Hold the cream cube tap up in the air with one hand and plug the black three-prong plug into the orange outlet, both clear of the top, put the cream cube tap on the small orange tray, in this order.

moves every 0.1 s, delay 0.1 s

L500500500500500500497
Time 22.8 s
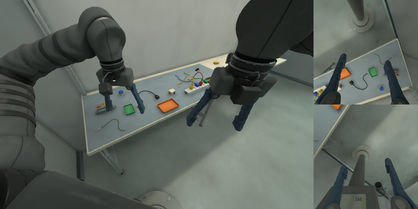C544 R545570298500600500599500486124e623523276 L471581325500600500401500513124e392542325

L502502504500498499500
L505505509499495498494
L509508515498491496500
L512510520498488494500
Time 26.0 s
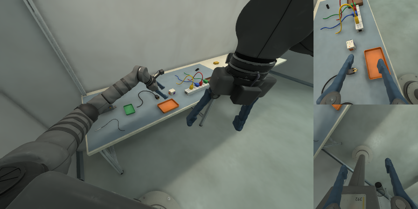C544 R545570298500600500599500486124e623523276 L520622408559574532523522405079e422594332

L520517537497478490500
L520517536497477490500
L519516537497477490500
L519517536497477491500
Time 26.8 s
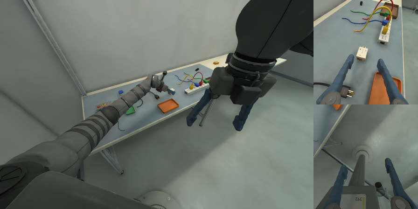C544 R545570298500600500599500486124e623523276 L533634432553566553568504427079e444600333

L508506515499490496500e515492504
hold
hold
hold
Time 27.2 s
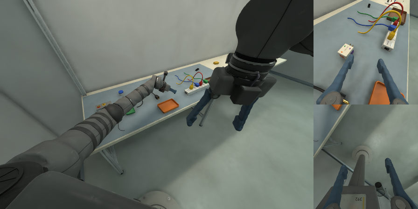C544 R545570298500600500599500486124e623523276 L535636436550565557576499435079e450597334

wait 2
L498499503502500499540
L495498507503499498540
L490497513506499495540
L486496518509498493540
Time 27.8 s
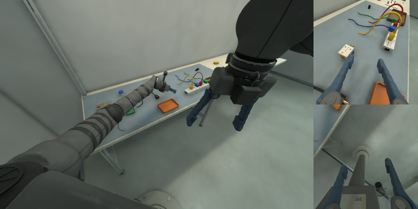C544 R545570298500600500599500486124e623523276 L535636437551563559576500435079e450597334

L483497524511497491538
L483499528512497490500
L489509526510498493500
L498517522
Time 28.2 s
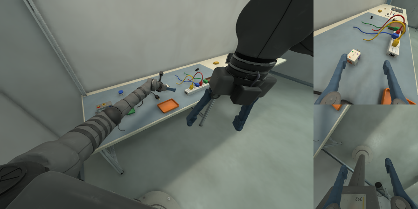C544 R545570298500600500599500486124e623523276 L530635445554552566578500437119e448601332

L506522517503499498500
L509522515
L508520511
L506515508
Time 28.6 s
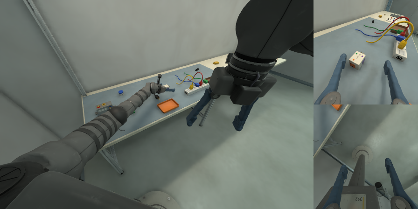C544 R545570298500600500599500486124e623523276 L531641451556546569578500437124e457599332

L504510504
L502505502
hold
hold
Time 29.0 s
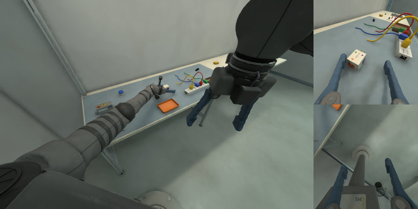C544 R545570298500600500599500486124e623523276 L532645453556545570578500438124e466594333

hold
L500500500500500500460
L500500500500500500460
L500500500500500500460
hold
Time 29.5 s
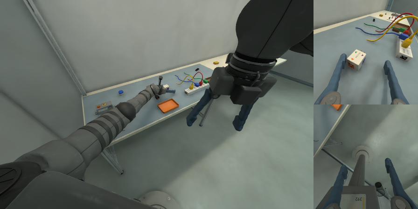C544 R545570298500600500599500486124e623523276 L533645453555545570578500438124e466593333

L500500500500500500460
L500500500500500500460
L500500500500500500460
L500500500500500500460
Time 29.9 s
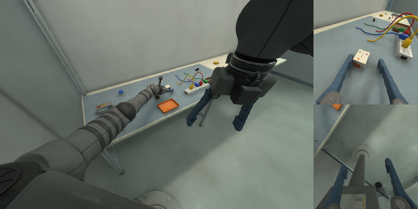C544 R545570298500600500599500486124e623523276 L532645453555545570578500438073e466593333

L500500500500500500467
hold
hold
hold
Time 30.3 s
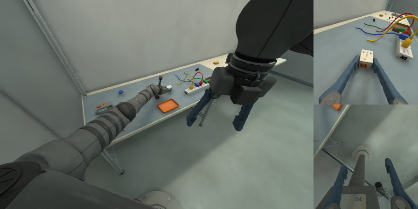C544 R545570298500600500599500486124e623523276 L532645453555545570578500438039e466593333

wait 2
R501501507500501502496 L500494501
R502503515500503505485 L500485500
R504505529500505509500 L501470498500501499500
R506507541500507513477 L502459493499503498500
R507509553501509517500 L505455480496507494500
